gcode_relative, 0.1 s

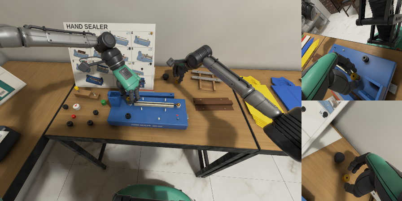R 667 -92 40, 1 0 -100, 96 26 1, 33, tips 15 23 124, 24 71 125, 6 71 125, -10 40 66, -21 39 59. L 478 128 84, 2 7 -100, 56 83 7, 19, tips 16 -28 125, 24 -62 126, 6 -62 125, -10 -43 56, -22 -42 51. Base. Head 4 43. Camera 151 6 496, 61 6 -79, 8 -100 -1

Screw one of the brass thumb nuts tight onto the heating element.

T1 G91 G1 X0.0 Y0.0 Z0.0 A0.0 B0.0 C0.0 S33.3
T2 G91 G1 X0.0 Y0.0 Z0.0 A0.0 B0.0 C0.0 S28.9
T2 M100 (thumb) -0.6 1.0 0.0
T2 M100 (index) 0.0 -2.5 -0.5
T2 M100 (middle) 0.0 -1.8 0.0
T2 M100 (ring) -0.3 0.5 2.1
